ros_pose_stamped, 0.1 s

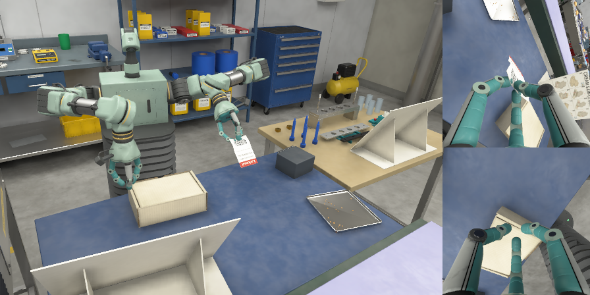R 598 -108 148, 4 0 -100, -100 -6 -3, 20, tips 0 -18 147, 16 9 146, -15 9 146. L 508 304 203, 77 15 -62, 61 11 78, 8, tips 0 3 144, 14 -8 147, -14 -8 146. Base. Camera 1527 -178 764, -82 33 -47, 36 93 4
right_pose: {position: {x: 0.5978, y: -0.1079, z: 0.1482}, orientation: {x: -0.729, y: 0.685, z: -0.013, w: 0.011}}
right_gripper: {position: 0.0200}
right_thumb: {thumb_x: 0.0000, thumb_y: -0.0182, thumb_z: 0.1470}
right_index: {index_x: 0.0157, index_y: 0.0091, index_z: 0.1465}
right_middle: {middle_x: -0.0151, middle_y: 0.0090, middle_z: 0.1463}
left_pose: {position: {x: 0.5084, y: 0.3036, z: 0.2027}, orientation: {x: 0.575, y: 0.693, z: 0.336, w: 0.274}}
left_gripper: {position: 0.0077}
left_thumb: {thumb_x: 0.0000, thumb_y: 0.0035, thumb_z: 0.1441}
left_index: {index_x: 0.0136, index_y: -0.0083, index_z: 0.1466}
left_middle: {middle_x: -0.0142, middle_y: -0.0079, middle_z: 0.1461}
base: {forward: 0.0000, left: 0.0000, turn_left: 0.000}

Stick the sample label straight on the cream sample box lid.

right_pose: {position: {x: 0.5978, y: -0.1078, z: 0.1482}, orientation: {x: -0.729, y: 0.685, z: -0.013, w: 0.011}}
right_gripper: {position: 0.0197}
right_thumb: {thumb_x: 0.0000, thumb_y: -0.0182, thumb_z: 0.1467}
right_index: {index_x: 0.0155, index_y: 0.0085, index_z: 0.1467}
right_middle: {middle_x: -0.0154, middle_y: 0.0093, middle_z: 0.1465}
left_pose: {position: {x: 0.5137, y: 0.2381, z: 0.1985}, orientation: {x: 0.587, y: 0.686, z: 0.328, w: 0.278}}
left_gripper: {position: 0.0000}
left_thumb: {thumb_x: 0.0000, thumb_y: -0.0029, thumb_z: 0.1409}
left_index: {index_x: 0.0105, index_y: -0.0039, index_z: 0.1445}
left_middle: {middle_x: -0.0121, middle_y: -0.0028, middle_z: 0.1442}
